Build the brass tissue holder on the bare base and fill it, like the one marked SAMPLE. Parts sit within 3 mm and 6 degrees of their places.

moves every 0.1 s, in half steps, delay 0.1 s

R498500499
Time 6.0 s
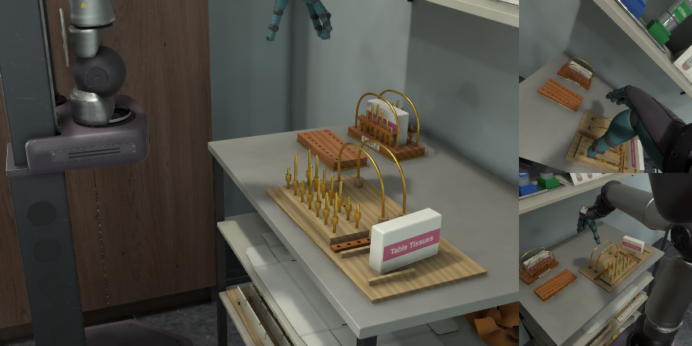C524 R520581617500600500595500530096t515488623i521606624m504606625r487607622l472604602e409513611

B500496500
B498487501
B496474502
B494461503
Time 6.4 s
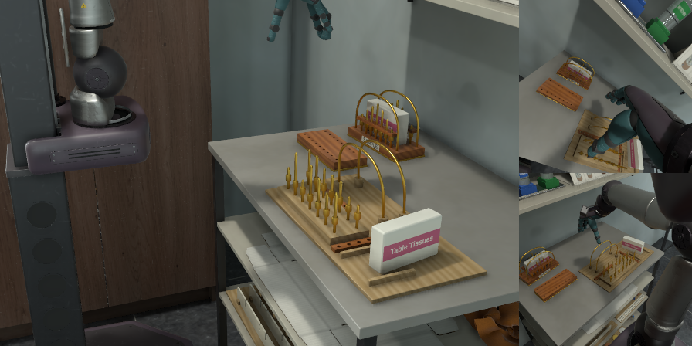C524 R521581615500600500595500531096t515488623i521606624m504606625r487607622l472604602e409513609

B493449503
B492440504
B492435504
B491433504
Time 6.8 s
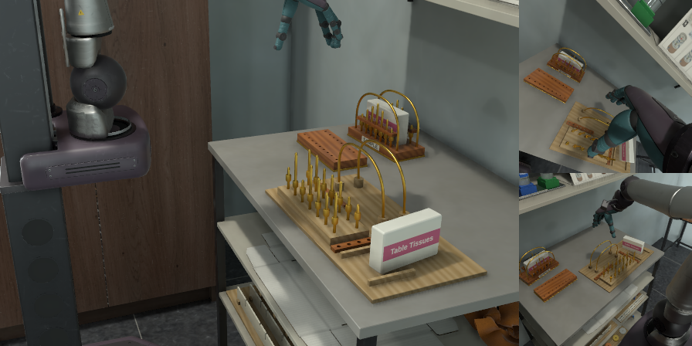C524 R525581594500600500595500532096t515488623i521606624m504606625r487607622l472604602e412513590

B491434504
B491437504
B493443504
B494452503
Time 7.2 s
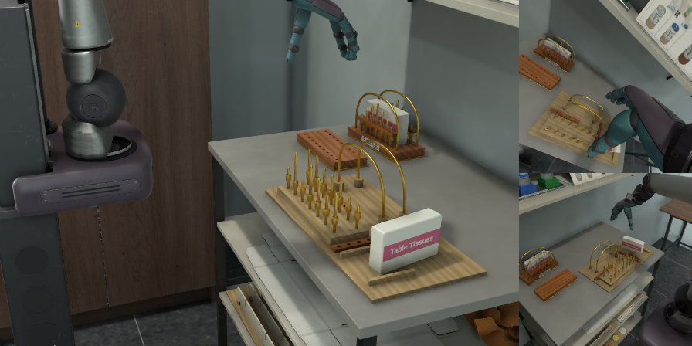C524 R529581569500600500595500533096t515488623i521606624m504606625r487607622l472604602e417513564

B495463503
B496476502
B498489501
hold
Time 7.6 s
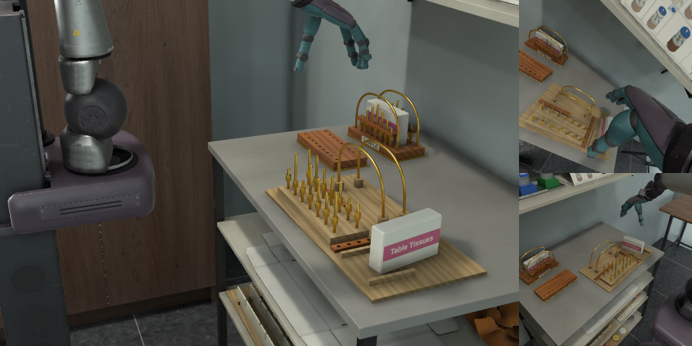C524 R532581556500600500594500533096t515488623i521606624m504606625r487607622l472604602e420513548

hold
hold
hold
hold
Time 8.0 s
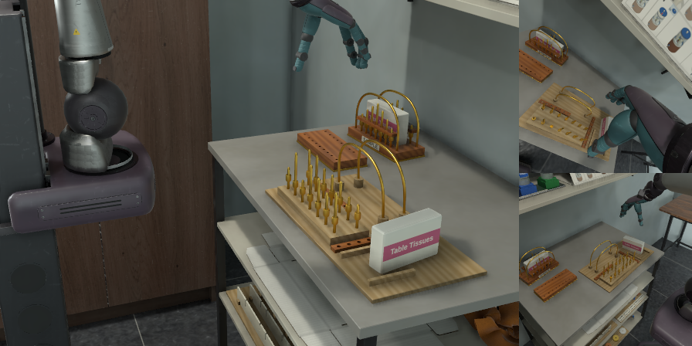C524 R532581557500600500594500533096t515488623i521606624m504606625r487607622l472604602e420513547

R513496487500496500500
R529494472500492500500
R556488447500486500500
R577484428500480500500
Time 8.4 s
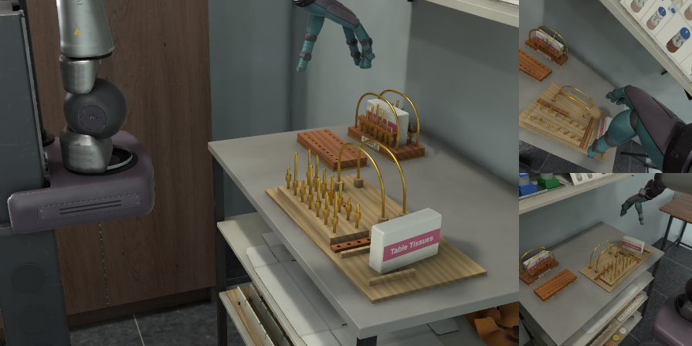C524 R535580553500600500593500536096t515488623i521606624m504606625r487607622l472604602e425513548

R578484426500480500500
R564486438501482498500
R538492461
hold
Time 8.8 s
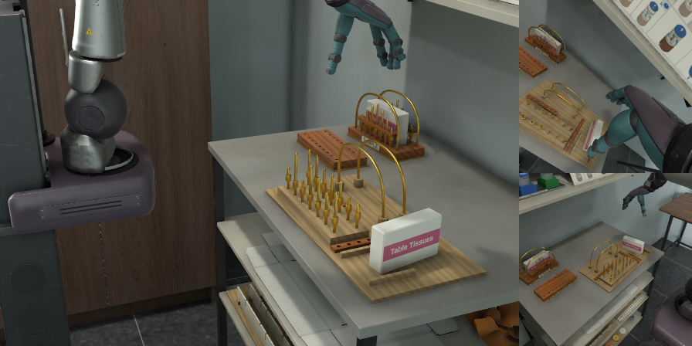C524 R546578544500600500589500545096t515488623i521606624m504606625r487607622l472604602e436514548

hold
R500498497
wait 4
R496498499
hold
hold
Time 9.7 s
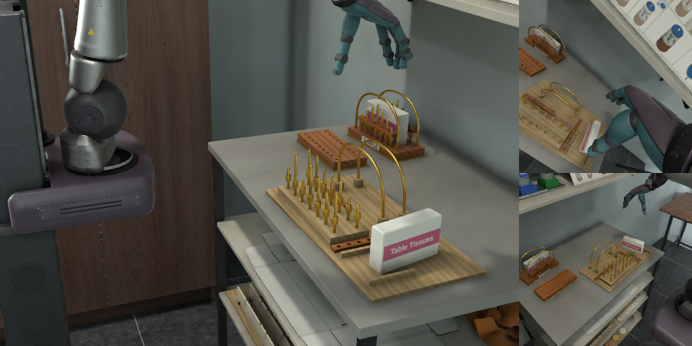C524 R547578543500600500589500546096t515488623i521606624m504606625r487607622l472604602e440514548

R497498500
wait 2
R497502500
R497510500e500512500
R498524499e500524500
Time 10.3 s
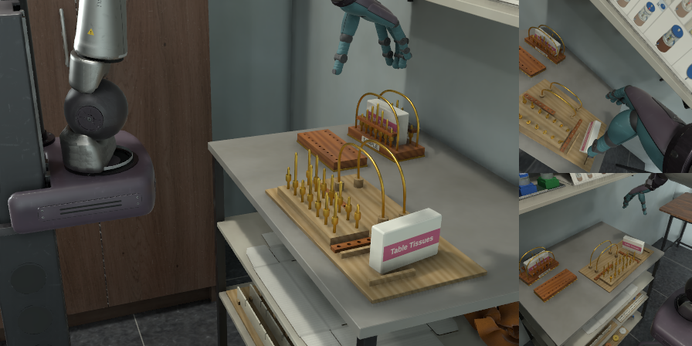C524 R547578543500600500589500546096t515488623i521606624m504606625r487607622l472604602e439514548

R498540499e500540500
R498554499e500550500
R497564498e500556500
R497566498e500558500
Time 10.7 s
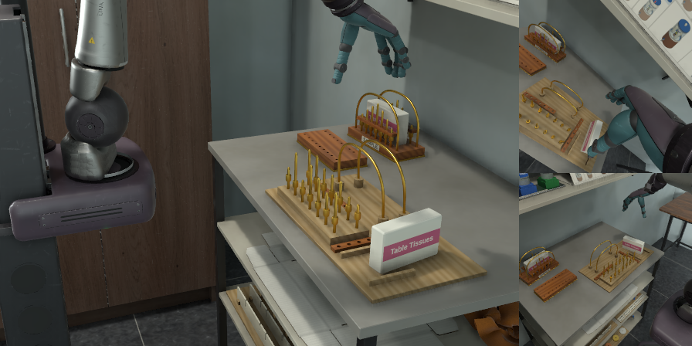C524 R547583543500600500589500546096t515488623i521606624m504606625r487607622l472604602e439519548

R498562499e500558500
R498558499e500558500
R497556500e500558500
R497556500e500558500
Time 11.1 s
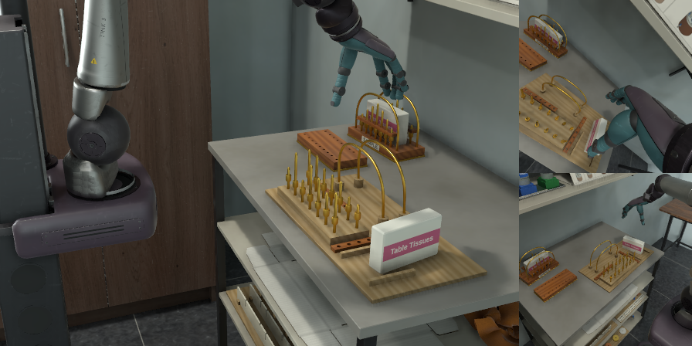C524 R547593543500600500589500546096t515488623i521606624m504606625r487607622l472604602e439528547

R497554500e500558500
R498558499e500558500
R498556499e500558500
R498556499e500558500
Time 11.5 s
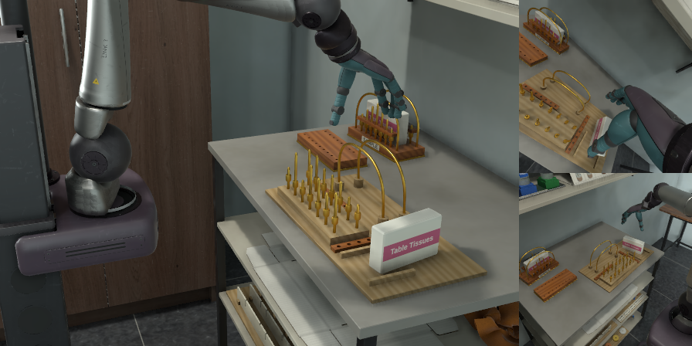C524 R547602543500600500589500546096t515488623i521606624m504606625r487607622l472604602e439537548

R498554499e500558500
R498556499e500558500
R498556499e500558500
R498554499e500558500
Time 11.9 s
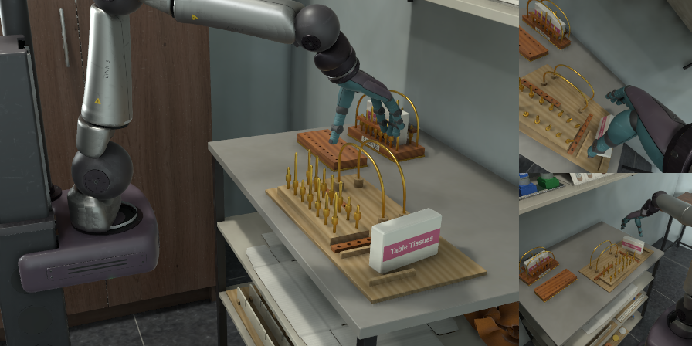C524 R547611543500600500589500546096t515488623i521606624m504606625r487607622l472604602e439546547

R498546499e497558500
R498532499e497546500
hold
hold
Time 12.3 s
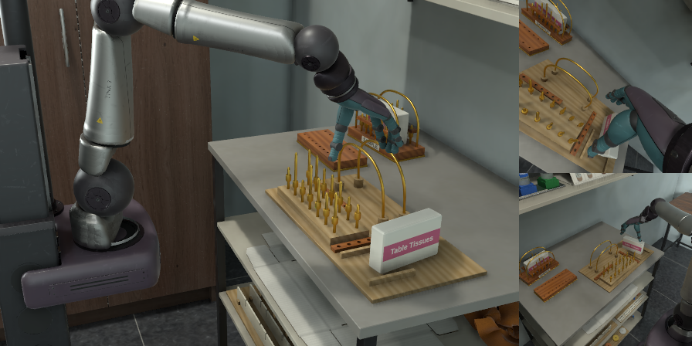C524 R547619543500600500589500546096t515488623i521606624m504606625r487607622l472604602e439555548

hold
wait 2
Rr500497501
Ri501500500m501500500r500476499l501488505
Ri502500500m502500500r501442481l505457504
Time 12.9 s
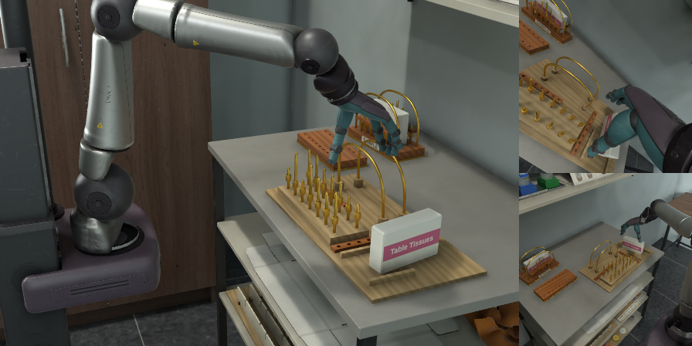C524 R547620543500600500589500546096t515488623i521606624m504606625r487606622l472604602e439556548

Ri502500500r502440455l507437481
Rr502462451l505450456
Rr501489467l503478458
Rr501499488
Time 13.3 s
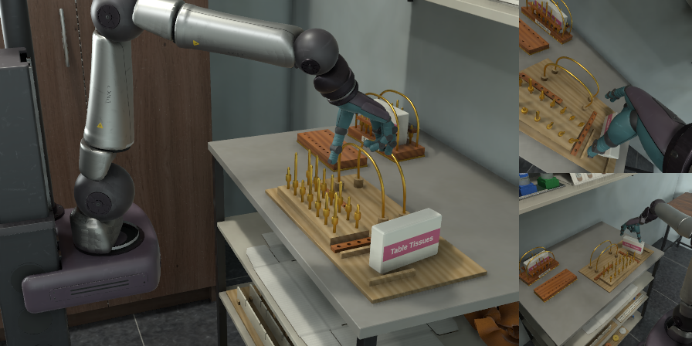C524 R547620543500600500589500546096t515488623i523606624m506606625r489541582l478540586e439556548

Rl500501491
R497502500500498500500t500508501i501489501m500492500r500501496l500501495
R495508506500494500500t500512501i501485501m500488500
R492518517500486500500t500513501i500487500m500488500r500500497
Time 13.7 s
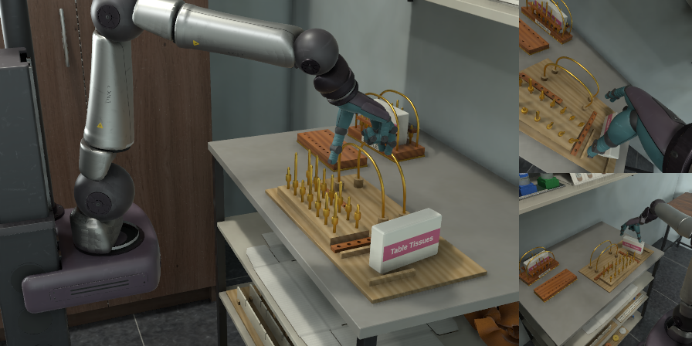C524 R547620543500600500589500546096t515489623i523603625m506605625r490540569l478539560e439556548

R488532531500476500500t500512500i500489500m500488500
R485542542500466500500t500513500i500488500m500488500
R484546543500464500500t500513500i500487500m500488500
R485542539500468500500t500512500i500488500m501488500
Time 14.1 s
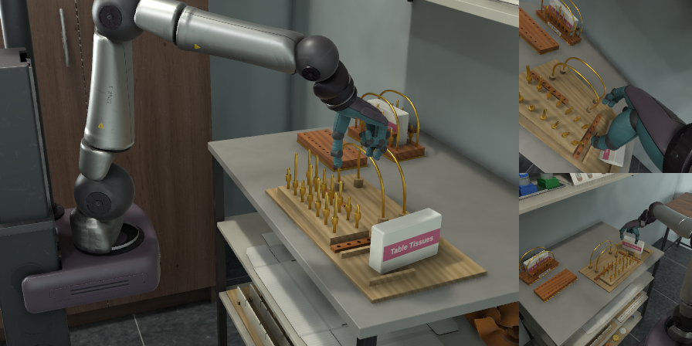C524 R546624547500600500583500555065t515506624i524585625m506588625r490540566l478539559e440556547

R489528527500478500500t500511500i500488500m501488500
Rt500509500i500488500m500488500
Rt500509500i500495500m500488500
R497502500500498500500t500509500i500495500m500495500
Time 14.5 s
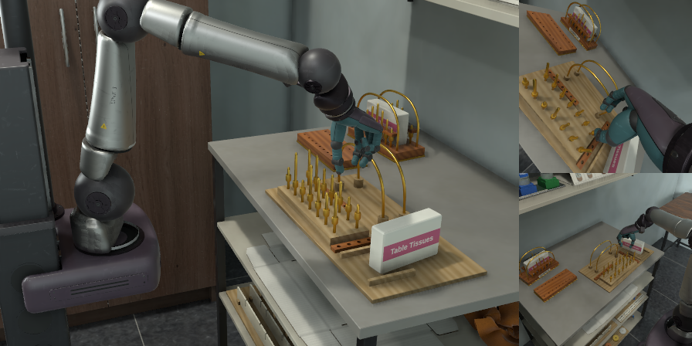C524 R544629552500600500575500566036t515520624i524569625m507573625r490540566l478539559e442557547

Rt500503500m500495500
Rt500504500
Rt500504499i499497499m500496499r500500499
Rt500501500i499500500m500499500r500501500
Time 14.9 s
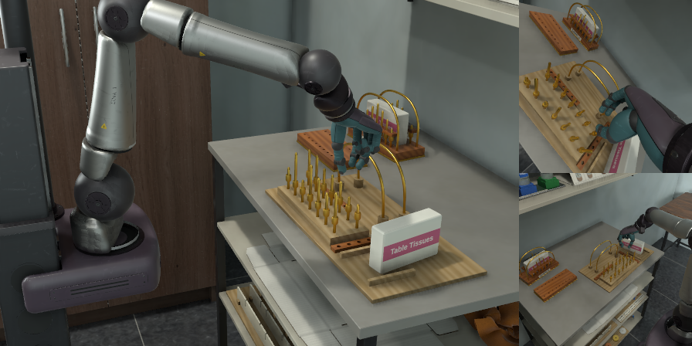C524 R544630552500600500574500567023t515527625i524564626m506565626r490540566l478539559e442557547

R498504499t500501500i500501500r500501500
R498520499
R498544499
R498580499r500499500
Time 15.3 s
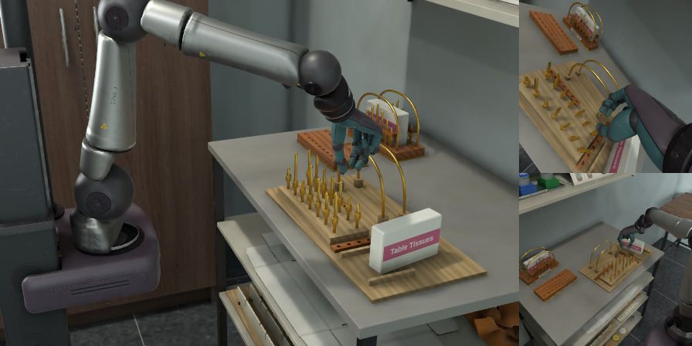C524 R544630552500600500574500567020t515529624i523564625m506564625r490541566l478539559e442557547

R498604499
R498604499
R498586499t500505500i500495500m500495500
R498554499
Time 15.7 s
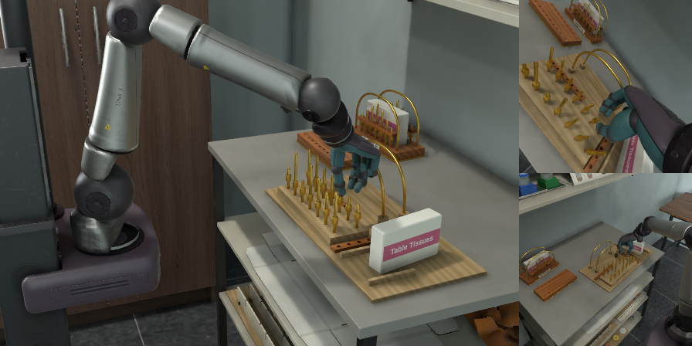C524 R544644552500600500574500567020t515529624i524565625m506564625r490540566l478539559e447558547

R497532500t500505500i500495500m500494500
Rt500504500i500495500m500494500
Rt500504500i500495500m500494500
Rt500502500i500494500m500497500
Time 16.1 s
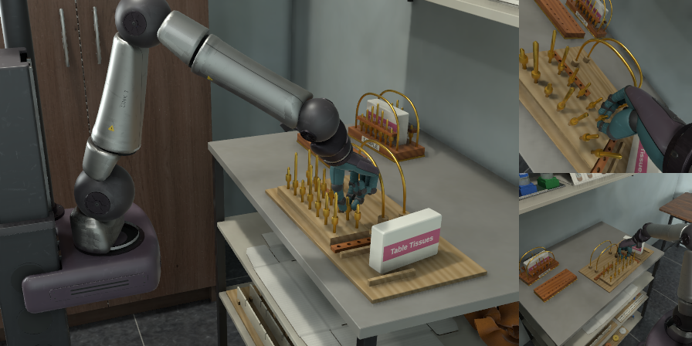C524 R544651552500600500574500567008t515535624i524559626m506558626r490540566l478539559e450559546

Rt500503499i500499499m500498499
Rt501508497i499498498m500497497r500501498l501500499
Rt501512496i499496498m499495497r500500497l501500497
R498494499r500500497
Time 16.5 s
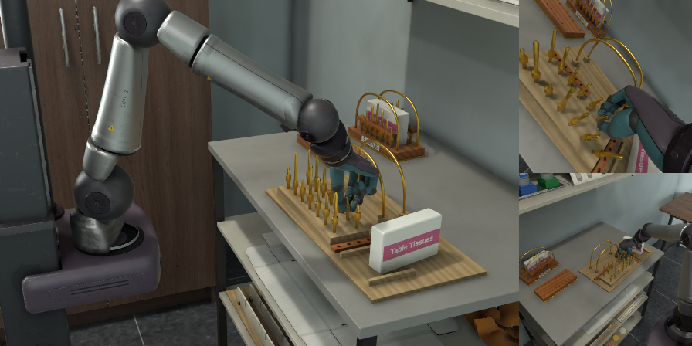C524 R544652552500600500574500567005t516536624i524557625m507556625r490540565l479539559e450559546

R498476499i499494498r500500497l501500497
R498452499t500509497r500500497l500500498
R498414499t500506498i498495498m500497499r500500497l500500498
R498384499r500500497l500500498
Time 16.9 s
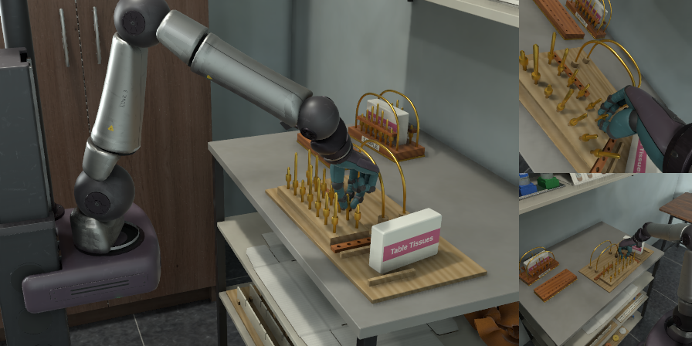C524 R544649552500600500574500567003t515537624i524557625m506555625r490540562l479540556e449558546

R499362502r500500497l500501498
R499356512l500501498
R497362536502504501500
R500380566502510501500m500498499r500501499l500501499
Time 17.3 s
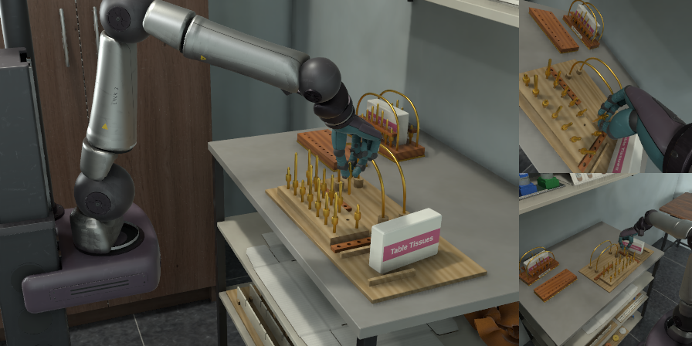C524 R544630552500600500574500567004t515537624i524558625m506554625r490540559l479540553e442557547

R500414601500514500500
R501448625500518500500
R501476642500518500500r499501499l500501499
R501490648500520500500
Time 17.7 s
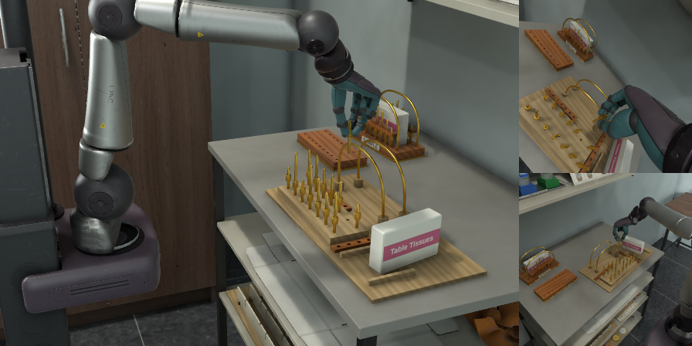C524 R544615565500600500578500562004t515537624i524558625m506555625r491541558l478541552e437556549

R501502648501520498500
R501510648501520498500r500502499
R501518648501520498500
R501524648501520498500
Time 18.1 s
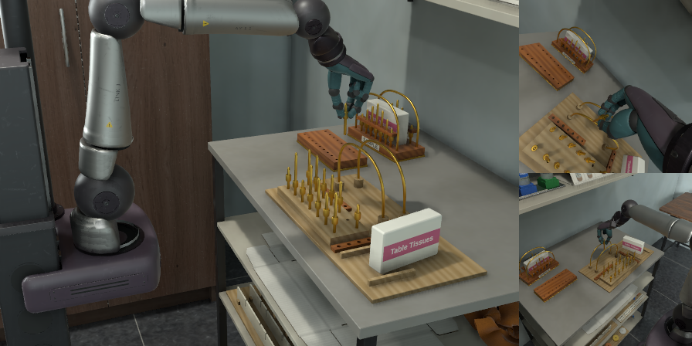C524 R545614588500600500584501554004t515537624i524558625m506555625r490542557l478542551e438556551

R500530647500520500500
R501536645501520498500
R499540644500520500500
R501542642501520498500
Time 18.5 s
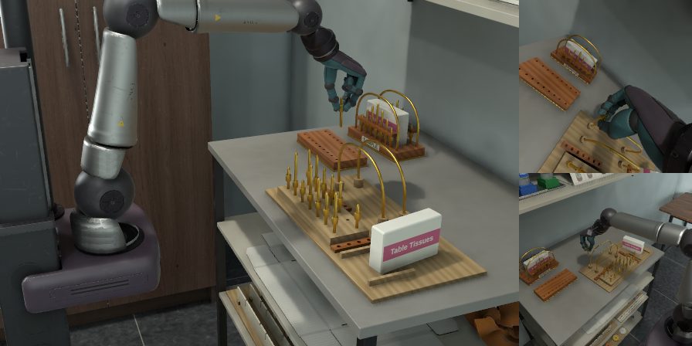C524 R545619611499600499590501545004t515537624i524558625m506555625r490543556l478542551e443558558

R499544641501520498500
R500544640501520498500
R501544642501520498500
R502544641500520500500
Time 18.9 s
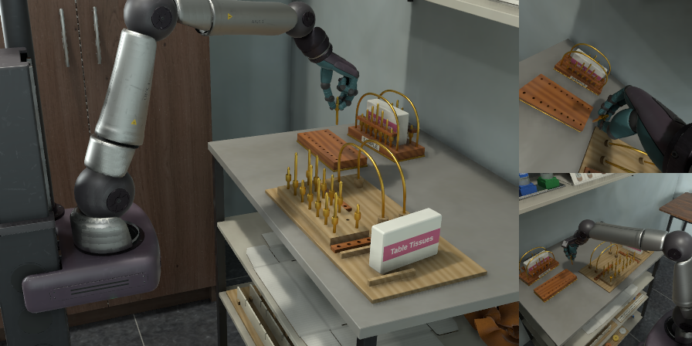C524 R546626634500600500594500535004t515537624i524558625m506555625r490543556l478542551e450562570

R501544642500520500500
R500544640500518500500
R500544634501518498500
R499548621501516498500
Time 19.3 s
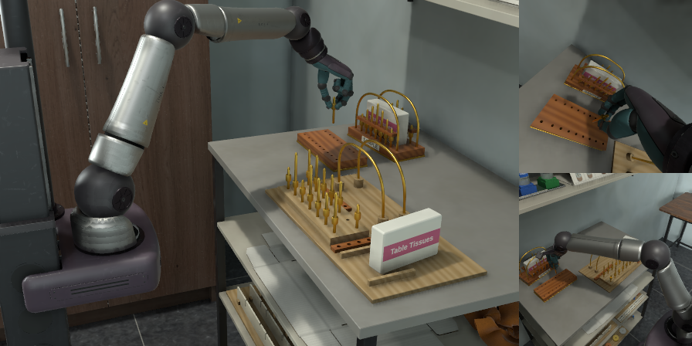C524 R546633656499600499597501524004t515537624i524558625m506555625r490543556l478542551e456571586

R500558594501514498500
R499562563
R498550532t499506498i499494498
R499532512
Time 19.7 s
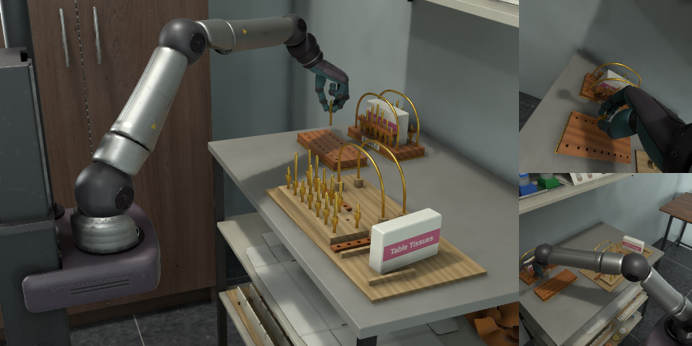C524 R546642673500600499599500517004t515537624i524558625m506555625r490543556l478542551e460582600

hold
hold
hold
hold
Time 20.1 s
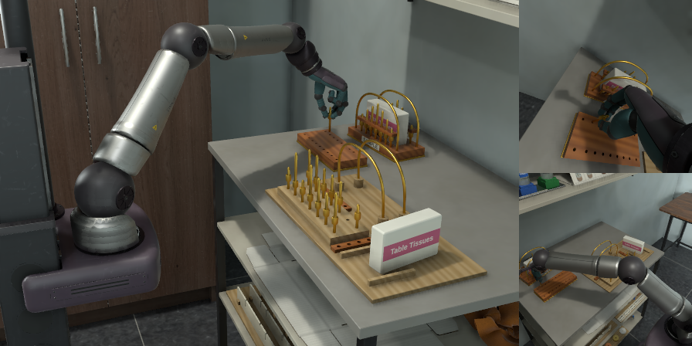C524 R546646675500600500599500516004t514537624i524557625m506555625r490543556l478542551e460584602

hold
hold
hold
R501496496
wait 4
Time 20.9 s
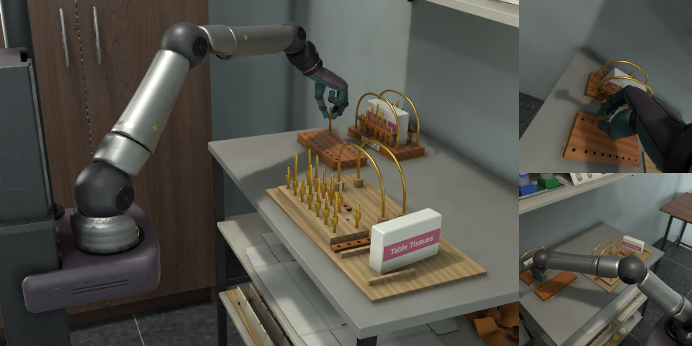C524 R547646675500600500599500516004t514537624i524557625m506555625r490543556l478542551e461584602

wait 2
R498502496502500501500t501507498m501498499
R499506494
R499508494
R499508494
R499506494
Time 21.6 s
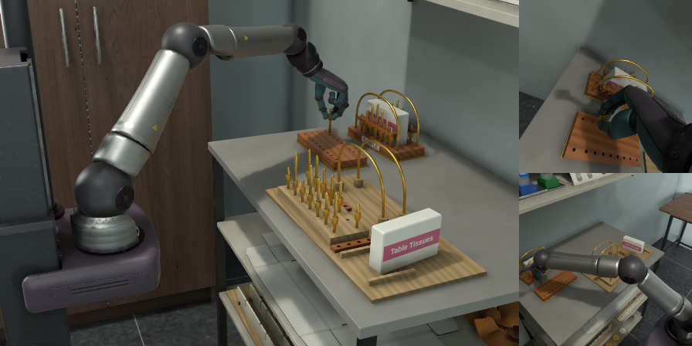C524 R547647675499600500599501516004t515537624i524557625m507555625r490543556l478542551e461584601

R498506496
R500504497
hold
R500502497
